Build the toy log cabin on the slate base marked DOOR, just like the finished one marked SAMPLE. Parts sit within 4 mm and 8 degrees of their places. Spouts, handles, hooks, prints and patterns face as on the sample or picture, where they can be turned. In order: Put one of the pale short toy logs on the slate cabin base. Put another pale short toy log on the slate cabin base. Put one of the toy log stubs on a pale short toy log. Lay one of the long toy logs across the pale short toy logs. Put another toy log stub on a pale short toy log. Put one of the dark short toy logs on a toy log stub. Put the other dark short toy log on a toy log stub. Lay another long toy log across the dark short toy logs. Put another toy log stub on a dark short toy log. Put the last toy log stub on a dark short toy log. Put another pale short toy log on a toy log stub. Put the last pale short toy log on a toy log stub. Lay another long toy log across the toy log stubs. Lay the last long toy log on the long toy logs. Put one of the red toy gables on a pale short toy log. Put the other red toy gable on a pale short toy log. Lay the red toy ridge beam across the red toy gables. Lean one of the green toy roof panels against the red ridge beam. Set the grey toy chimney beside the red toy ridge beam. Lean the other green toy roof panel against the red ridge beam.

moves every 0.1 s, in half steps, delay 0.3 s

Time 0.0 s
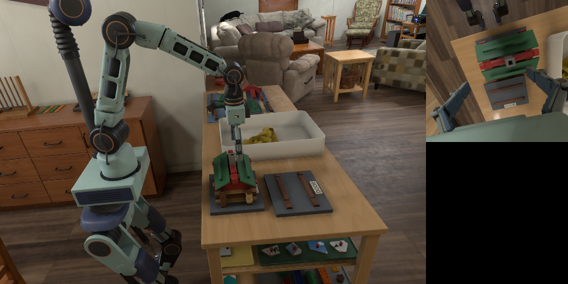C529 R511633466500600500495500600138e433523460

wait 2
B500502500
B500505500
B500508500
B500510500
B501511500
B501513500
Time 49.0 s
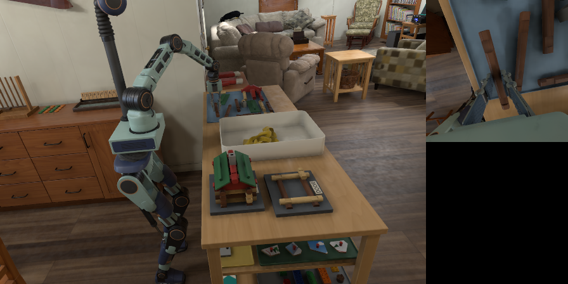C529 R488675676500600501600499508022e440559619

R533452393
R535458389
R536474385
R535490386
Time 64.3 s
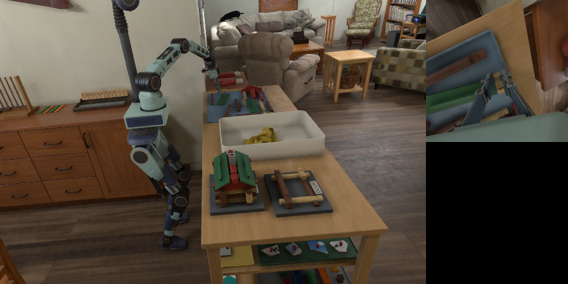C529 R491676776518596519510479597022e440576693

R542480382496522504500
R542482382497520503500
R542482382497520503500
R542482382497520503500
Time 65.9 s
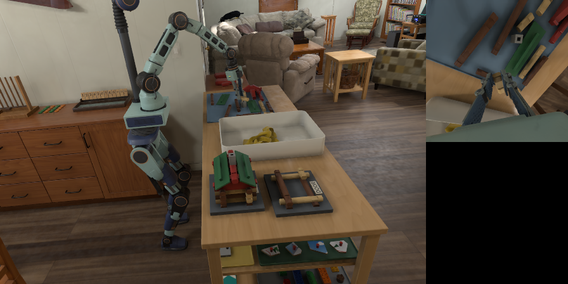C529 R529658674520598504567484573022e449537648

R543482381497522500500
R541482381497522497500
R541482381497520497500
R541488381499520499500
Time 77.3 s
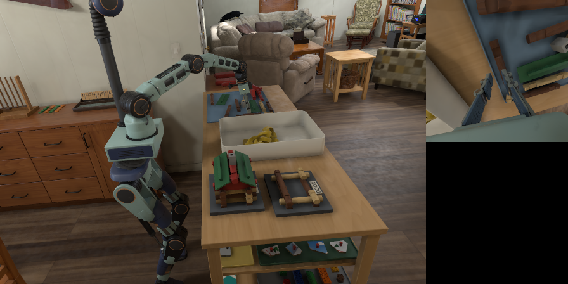C529 R538676660516598507499493600027e466584596

hold
hold
hold
R500514497
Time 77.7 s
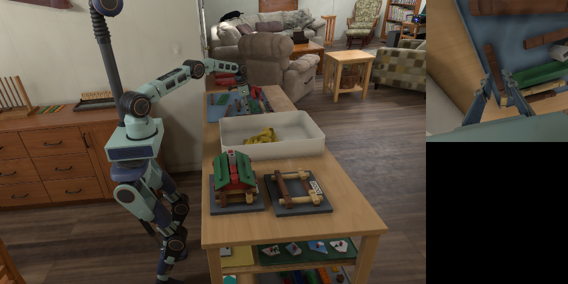C529 R538679664516598507496493600027e466590598

R500526497
R501528499
R503520500
R503514500
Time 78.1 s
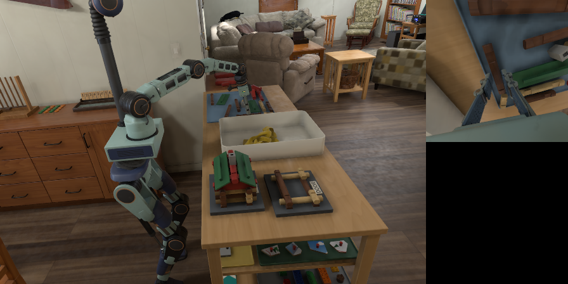C529 R538680664517598508496493600027e466590598

hold
R500502500
R500500500500498500473
R500500500
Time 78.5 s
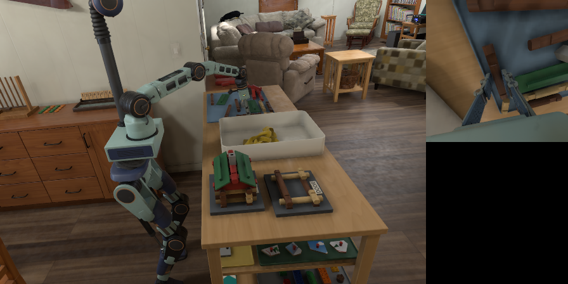C529 R538685664517598508496493600027e467593598

hold
hold
hold
hold
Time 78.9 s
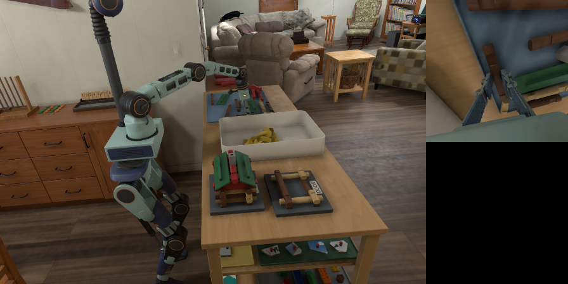C529 R538685664517598508495493600023e467593598

R500482492
R502462479
R507444452
R511442428
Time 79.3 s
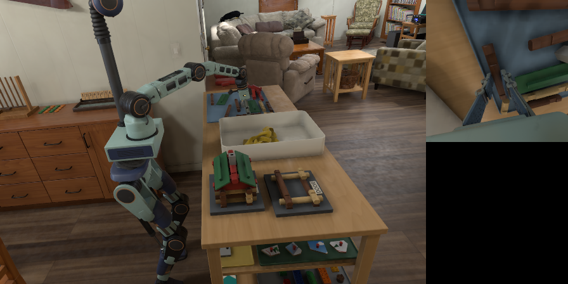C529 R538685664517598508495493600022e467593598

R512440408
R512440397
R512440394
R514444393
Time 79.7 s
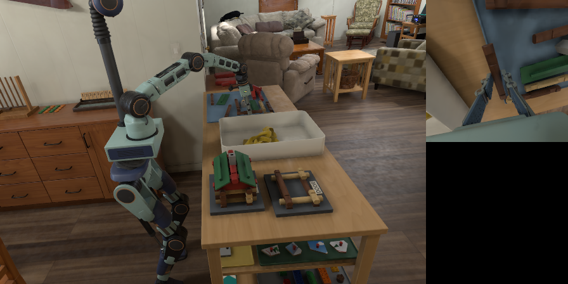C529 R540675654517598508495492600022e467577592

R514454390
R515466386
R515482383
R515494380
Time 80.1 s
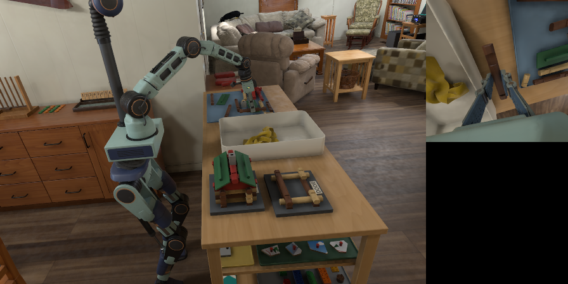C529 R543662632517598509495492600022e466558578

R515500377
R515502377
R515502380
R515502380
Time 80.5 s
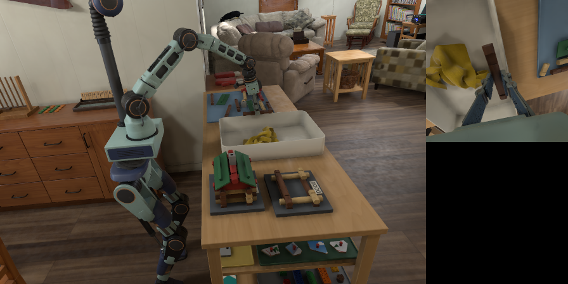C529 R546657606517598508495492600022e466548564

R515500380
R514500379
R515502377
R517502379
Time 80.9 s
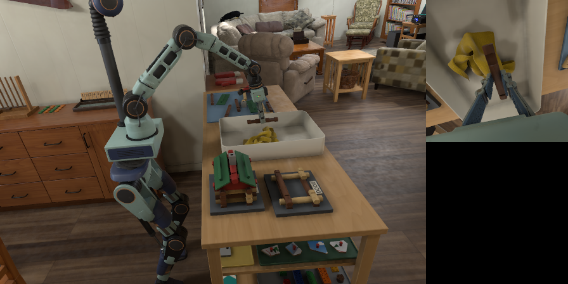C529 R550658580517598508494492600022e467544551

R515502380
R515500380
R515504380
R515508380
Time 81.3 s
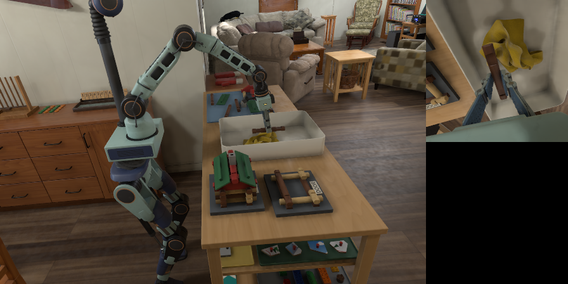C529 R554658553517598508495492600022e468543538

R515512377
R515512380
R515514380
R515514380
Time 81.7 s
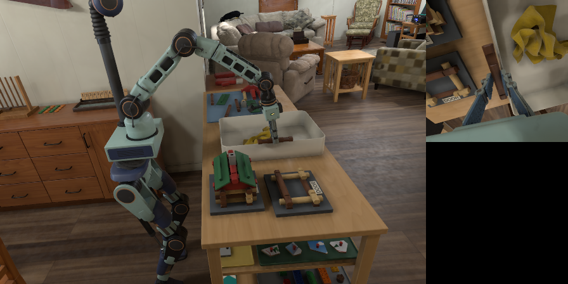C529 R558659527516598508495492600022e470546525

R514514381499500499500
R514514379
R515514380
R515516380
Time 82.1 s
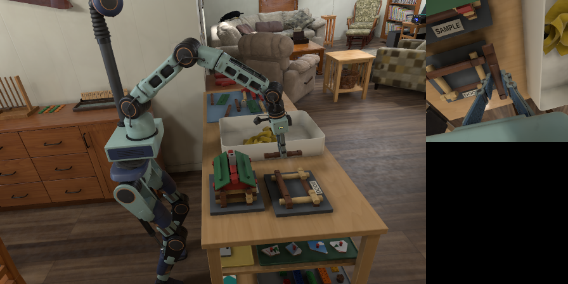C529 R562662500516598509495492600022e473554512

R514516387
R513516396
R512518417
R510520435
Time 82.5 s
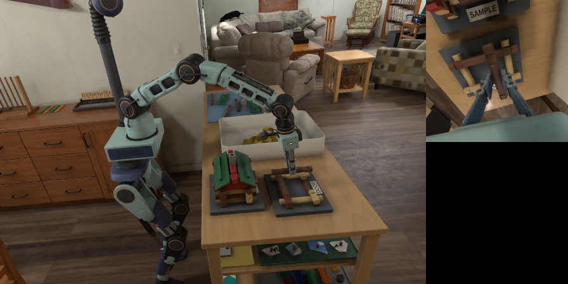C529 R565665474517598509494492600022e477567499

R506516461
R503512477
hold
hold
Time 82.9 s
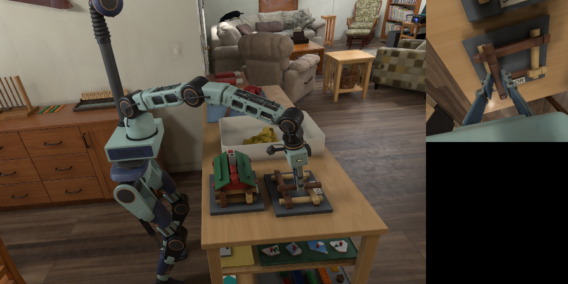C529 R568669455517598509494492600022e480585490

hold
hold
R501508501
R503518500
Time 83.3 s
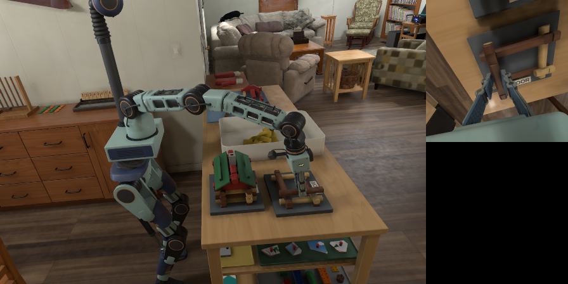C529 R568671452517598508495493600022e480590489

R503522500
R500520500499500501500
R500514500
R500510500
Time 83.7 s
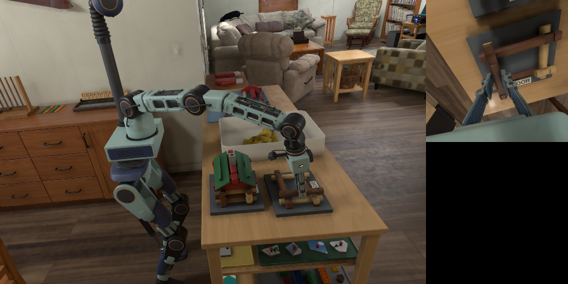C529 R569672452517598508495493600022e480591489

hold
R500502500
hold
hold
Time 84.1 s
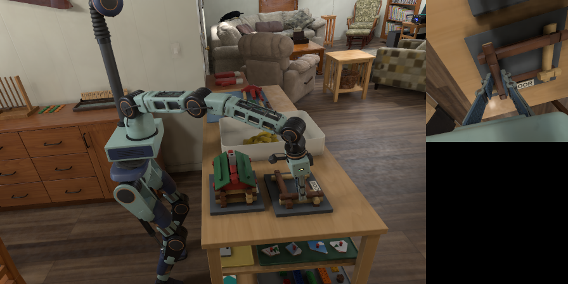C529 R569676452517598507495493600022e481593489

hold
R500500500500500500510
hold
hold
hold
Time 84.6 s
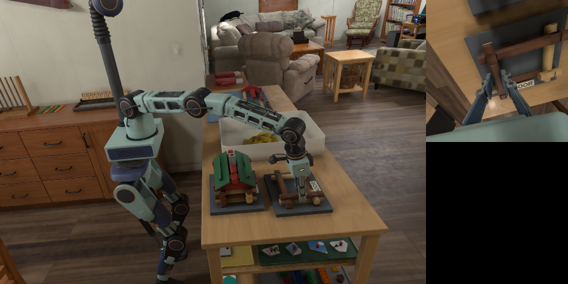C529 R569676452517598507495493600022e481593489

R497488500
R494468500
R493446515499494499500
R496438545499482499500
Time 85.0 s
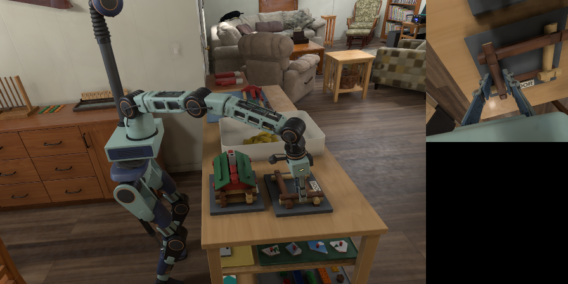C529 R569676452517598507495493600032e481593489

R501440579497472497500
R506456605497466497500
R510470620497464497500
R512484625497464497500
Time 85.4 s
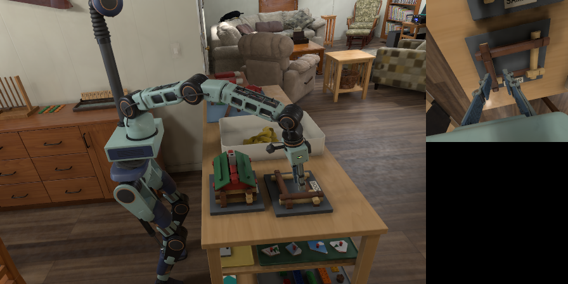C529 R568665459517598508486495599032e479581491

R512490628497464497500
R512494628496466496500
R513494626496466496500
R513494626497464497500
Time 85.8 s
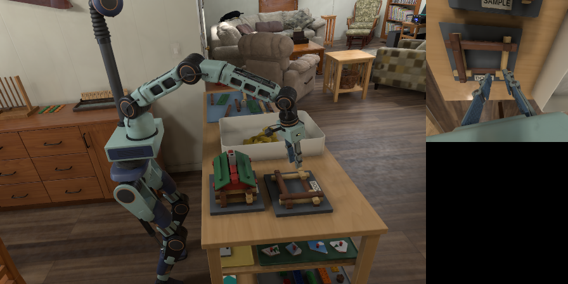C529 R569659485518598510460498591032e477565501

R512494628497464497500
R512494628496464496500
R512492628497464494500
R512494628497464494500
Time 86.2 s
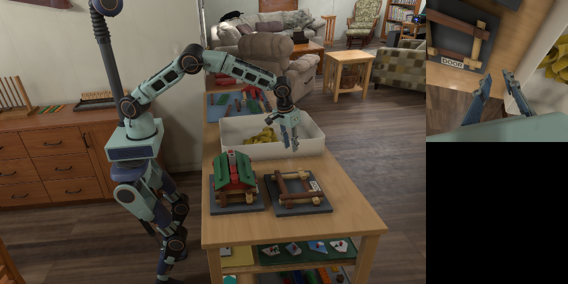C529 R571658513518598512437502577032e477558512

R512494625496466496500
R513494629496466496500
R512494628496464493500
R512494625496464493500
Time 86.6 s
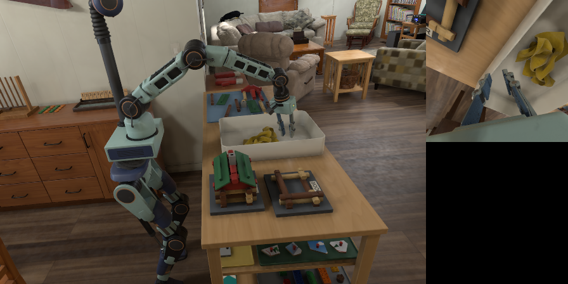C529 R573656541518597514418507557032e478557522

R512492625496466493500
R512496628497466494500
R512500625497466494500
R510510615496468493500
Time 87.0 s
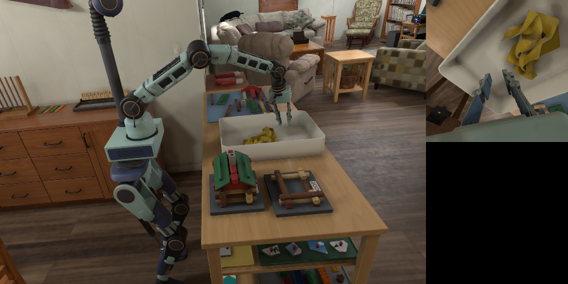C529 R575655568519597515407513534032e481559534

R509516602496470493500
R507516582499476496500
R506512555500484497500
R505508534500490497500
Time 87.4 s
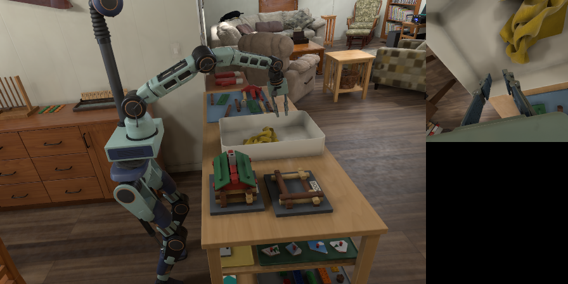C529 R577656595519597517402518509032e484568548

R501504518
hold
hold
hold
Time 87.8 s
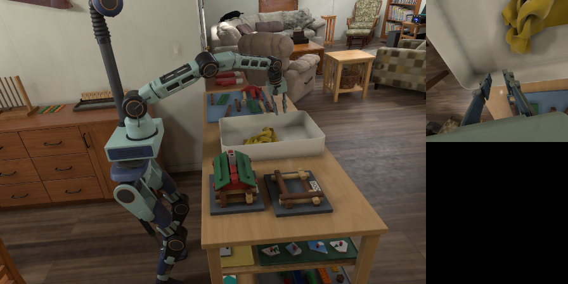C529 R578658606519597518402520497032e486576556

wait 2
B500502500
B500506500
R501500501 B500511500
B500516500
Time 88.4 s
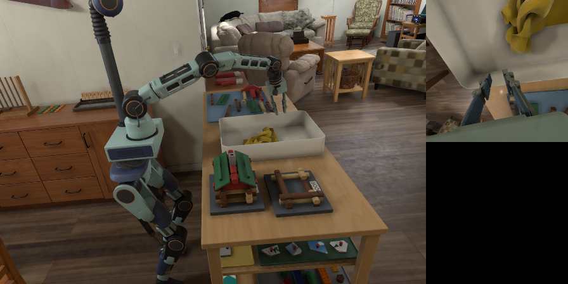C529 R578658606519596518402520498032e486576556

B500520500
B500523500
B500526500
B500530500
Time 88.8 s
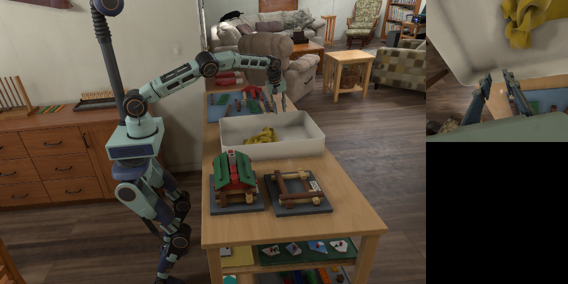C529 R578658610519596518402520498032e486576560

B500532500
B500534500
B500536500
B500537500
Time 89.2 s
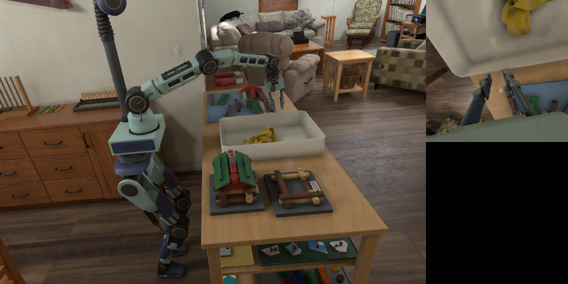C529 R577658622519596518402520498032e486576572

B501538500
B501538500
B500537500
B500535500
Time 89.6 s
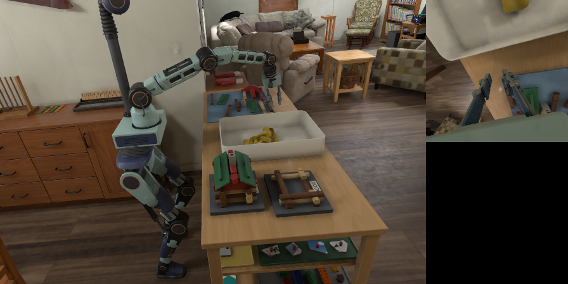C529 R577658637519596518402520498032e485576587

B500533500
B500531500
B500529500
B500525500
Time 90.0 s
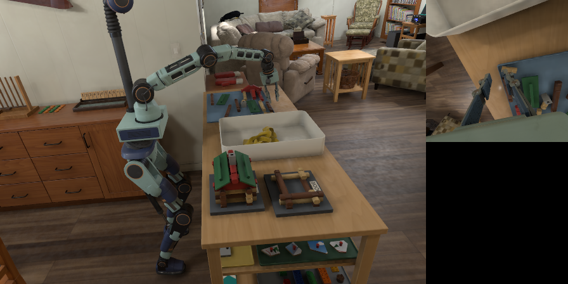C529 R576658654519596518402520498032e485576604

B500522500
B500518500
B500514500
B500509501
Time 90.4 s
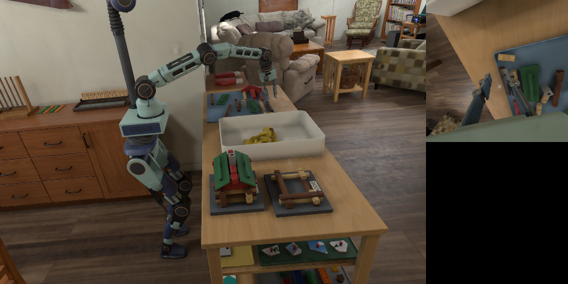C529 R576658666519596518402520498032e484576616

B500505500
hold
hold
hold
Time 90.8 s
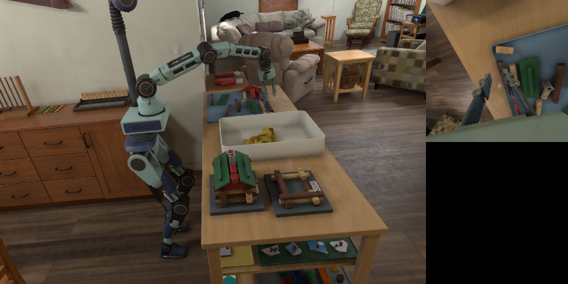C529 R575658673519596518402520497032e484576623

hold
hold
R499516499
R497536497
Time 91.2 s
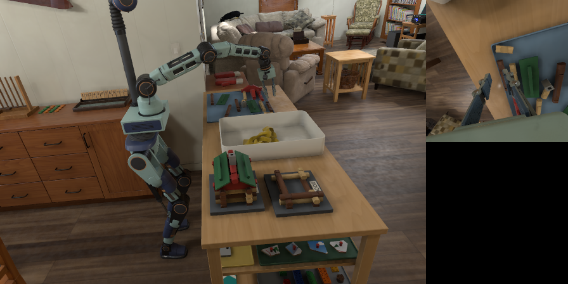C529 R575658673519596518402520498032e484576623

R497558494
R496570496
R497566497
R499552499
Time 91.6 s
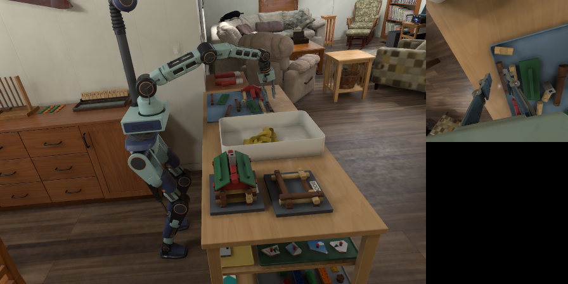C529 R575663673519596518402520498032e484577623

R500534500
R501520501
hold
R500502500500498500500
